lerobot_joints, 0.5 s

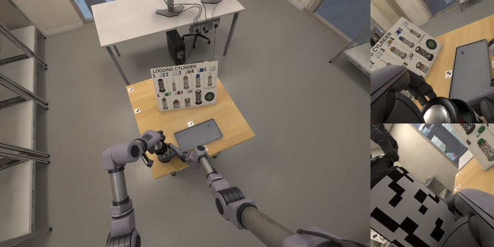R joints 12 -10 44 101 -56 -41, 427 101 970, -10 99 -5, 99 10 1, 46, tips 17 15 123, 23 77 124, 5 75 125, -14 79 122, -39 97 106. L joints 2 0 108 -156 81 141, 441 87 1096, 0 0 -100, -74 67 0, 67, tips 15 -5 125, 24 -87 126, 5 -88 124, -12 -43 56, -28 -40 51. Torso joints 712. Base. Head -11 66. Camera 219 -12 1802, 40 -8 -91, -20 -98 0
{"right_j1.pos": 12.0, "right_j2.pos": -9.8, "right_j3.pos": 44.0, "right_j4.pos": 100.8, "right_j5.pos": -56.4, "right_j6.pos": -41.5, "right_grip.pos": 48, "right_thumb_x.pos": 16.8, "right_thumb_y.pos": 15.1, "right_thumb_z.pos": 122.8, "right_index_x.pos": 23.3, "right_index_y.pos": 77.3, "right_index_z.pos": 124.1, "right_middle_x.pos": 5.0, "right_middle_y.pos": 75.3, "right_middle_z.pos": 125.0, "right_ring_x.pos": -13.6, "right_ring_y.pos": 78.6, "right_ring_z.pos": 121.5, "right_little_x.pos": -38.7, "right_little_y.pos": 97.5, "right_little_z.pos": 105.6, "left_j1.pos": 1.8, "left_j2.pos": 0.3, "left_j3.pos": 108.0, "left_j4.pos": -155.9, "left_j5.pos": 81.3, "left_j6.pos": 140.6, "left_grip.pos": 70, "left_thumb_x.pos": 15.3, "left_thumb_y.pos": -5.4, "left_thumb_z.pos": 124.6, "left_index_x.pos": 24.1, "left_index_y.pos": -86.9, "left_index_z.pos": 125.6, "left_middle_x.pos": 5.0, "left_middle_y.pos": -87.8, "left_middle_z.pos": 124.5, "left_ring_x.pos": -11.8, "left_ring_y.pos": -42.6, "left_ring_z.pos": 55.6, "left_little_x.pos": -27.8, "left_little_y.pos": -40.2, "left_little_z.pos": 50.7, "t1.pos": 711.6, "forward.pos": 0.0, "left.pos": 0.0, "turn_left.pos": 0.0, "pan.pos": -11.4, "tilt.pos": 65.8}

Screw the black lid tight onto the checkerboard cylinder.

{"right_j1.pos": 12.2, "right_j2.pos": -9.6, "right_j3.pos": 43.2, "right_j4.pos": 101.0, "right_j5.pos": -56.4, "right_j6.pos": -41.2, "right_grip.pos": 33, "right_thumb_x.pos": 15.8, "right_thumb_y.pos": 52.1, "right_thumb_z.pos": 113.8, "right_index_x.pos": 22.3, "right_index_y.pos": 59.1, "right_index_z.pos": 122.0, "right_middle_x.pos": 5.0, "right_middle_y.pos": 63.3, "right_middle_z.pos": 122.0, "right_ring_x.pos": -13.6, "right_ring_y.pos": 71.7, "right_ring_z.pos": 120.5, "right_little_x.pos": -40.7, "right_little_y.pos": 98.5, "right_little_z.pos": 104.6, "left_j1.pos": -2.3, "left_j2.pos": -3.1, "left_j3.pos": 108.8, "left_j4.pos": -160.8, "left_j5.pos": 77.0, "left_j6.pos": 142.2, "left_grip.pos": 54, "left_thumb_x.pos": 18.3, "left_thumb_y.pos": -48.4, "left_thumb_z.pos": 115.6, "left_index_x.pos": 23.2, "left_index_y.pos": -65.2, "left_index_z.pos": 123.6, "left_middle_x.pos": 4.0, "left_middle_y.pos": -65.9, "left_middle_z.pos": 119.6, "left_ring_x.pos": -11.6, "left_ring_y.pos": -42.7, "left_ring_z.pos": 55.5, "left_little_x.pos": -27.6, "left_little_y.pos": -40.3, "left_little_z.pos": 50.6, "t1.pos": 711.1, "forward.pos": -0.1, "left.pos": 0.0, "turn_left.pos": 0.0, "pan.pos": -11.3, "tilt.pos": 65.8}
